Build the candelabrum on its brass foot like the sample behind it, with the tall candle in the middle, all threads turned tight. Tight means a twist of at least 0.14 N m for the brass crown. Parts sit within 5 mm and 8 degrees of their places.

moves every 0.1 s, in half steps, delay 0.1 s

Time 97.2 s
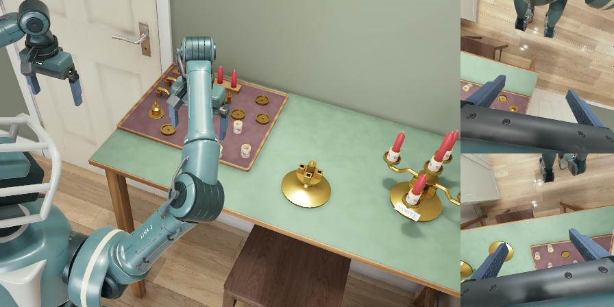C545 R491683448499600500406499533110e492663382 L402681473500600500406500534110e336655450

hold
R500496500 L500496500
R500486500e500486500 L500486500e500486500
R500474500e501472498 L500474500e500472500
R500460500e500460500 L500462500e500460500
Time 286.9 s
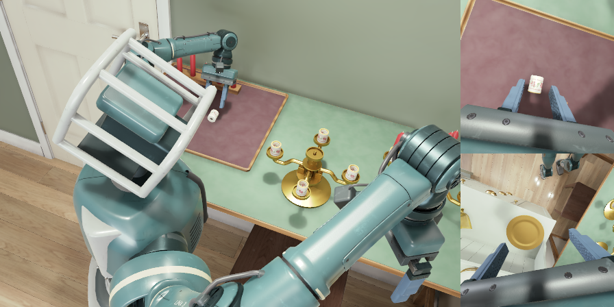C545 R562644339500600501480499598110e506625304 L499744547486589457406501533044e443688531

L500544500
L500554500
L500548500
L499534502
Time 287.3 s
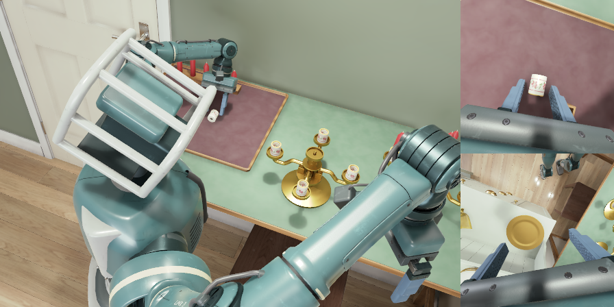C545 R562644339500600501480499598110e506625304 L499753547486589457406501534044e445688531

L500516500
hold
L500500500
L499500502500500500460
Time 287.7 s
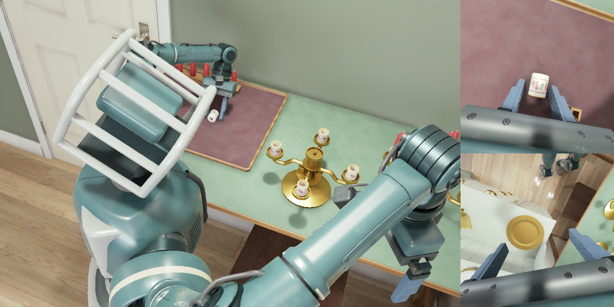C545 R562644339500600501480499598110e506625304 L499756547486589457406501534044e446688531

L500500500500500500460
L500500500500500500460
L500500500500500500465
hold
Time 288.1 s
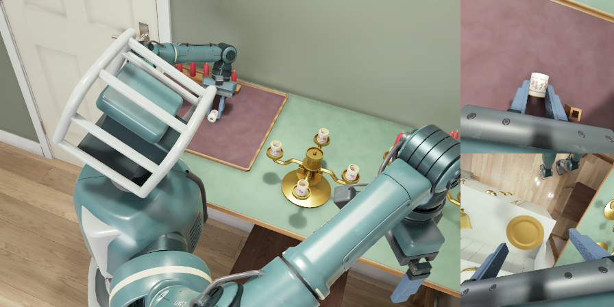C545 R562644339500600501480499598110e506625304 L499756547486589457406501534028e446688531

hold
L500498500
L500488500
L501474498
L504460495501500498500
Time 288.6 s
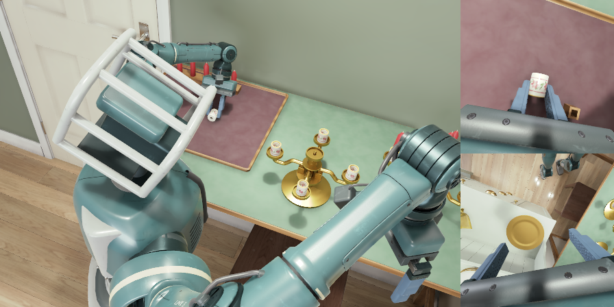C545 R562644339500600501480499598110e506625304 L499755547486589457406501533027e445688531

L511452488504500495500
L525450471508504488500
L541452456513508479500
L550458448517512472500e470508492
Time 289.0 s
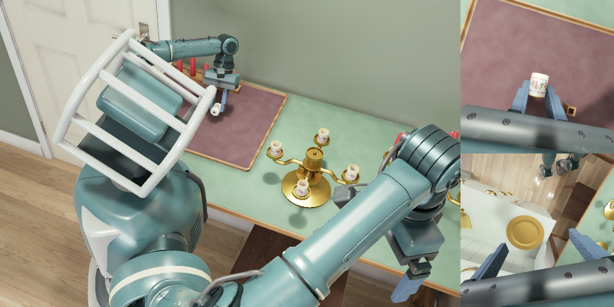C545 R562644339500600501480499598110e506625304 L503745543490592461407505535027e442688530

L554464444519512469500e475510492
L556468442521512470500e481510494
L557468441521512470500
L557470441521512470500
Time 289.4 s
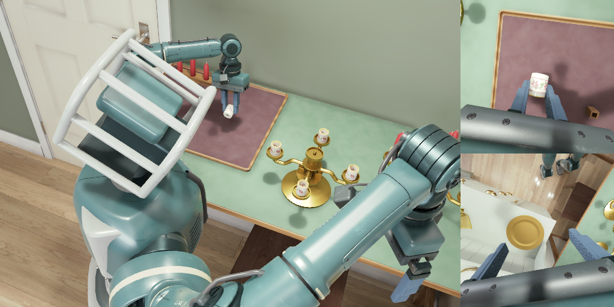C545 R562644339500600501480499598110e506625304 L514737532508597476413518545027e437690529

L559470442522512472500
L557468444524512473500
L557468441524512473500
L557468441524512473500
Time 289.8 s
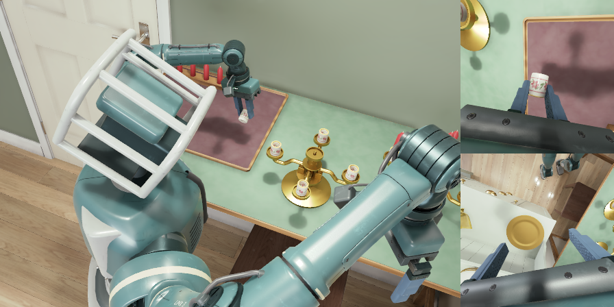C545 R562644339500600501480499598110e506625304 L526731520526596491422526556027e437689529

L557466441525512474500
L556466442525512474500
L557466441528512474500
L557466441528512474500
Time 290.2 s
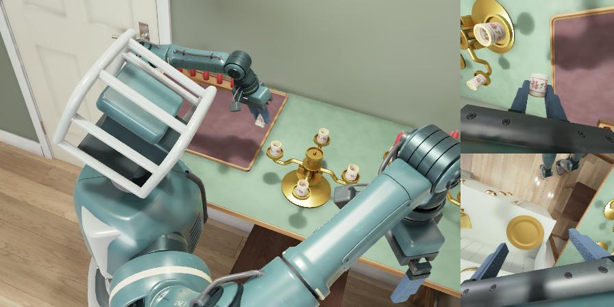C545 R562644339500600501480499598110e506625304 L538724507543590506432528568027e444687531

L557464441528510477500
L556464442528510477500e576470498
L556464442530510478500e582466495
L556464442530510478500e588464487
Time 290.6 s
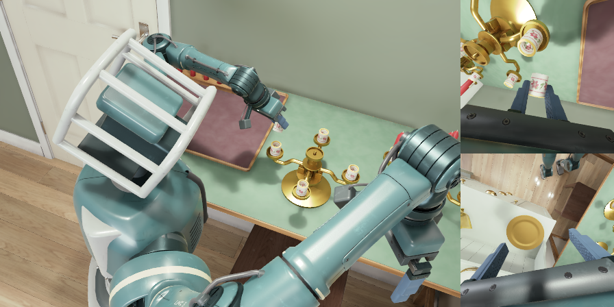C545 R562644339500600501480499598110e506625304 L550717495558579520442523578027e458682532

L554464441530508478500
L556462440531508477500
L554462438531508479500
L553462440531506479500
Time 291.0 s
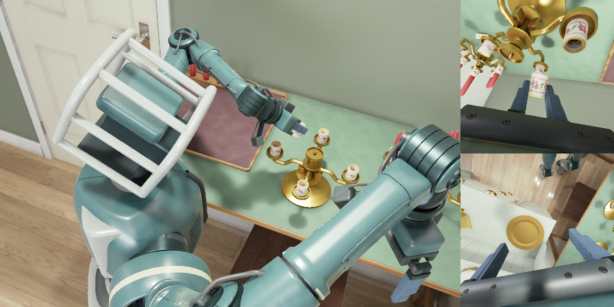C545 R562644339500600501480499598110e506625304 L560710484569565531449514585027e477675528

L549464444530504481500e587468452
L538472456523504486500e564470457
L525480471516502490500e542482470
L512490486
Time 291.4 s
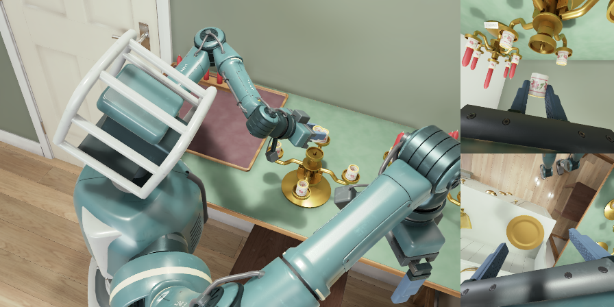C545 R562644338500600501480499598110e506625304 L571702472578548540453502588027e495669519

hold
L500500500500502500500
hold
hold
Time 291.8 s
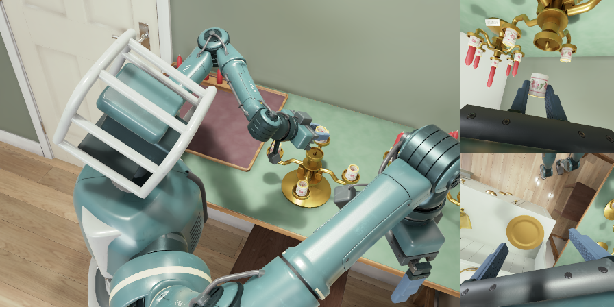C545 R562644339500600501480499598110e506625304 L572702471579546541454501589027e498668517

L500510503
L500522503
L499538502
L500546500
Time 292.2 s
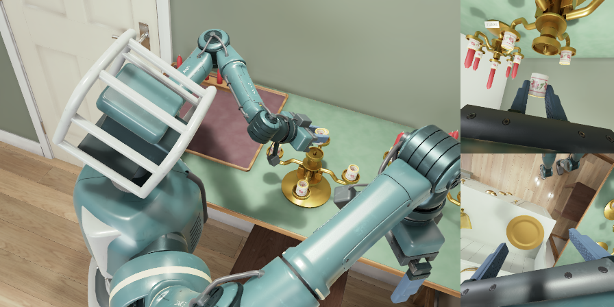C545 R562644339500600501480499598110e506625304 L572704472579546541454500589027e498670518

L500542500
L500532500
L498524499e505504497
L498520499
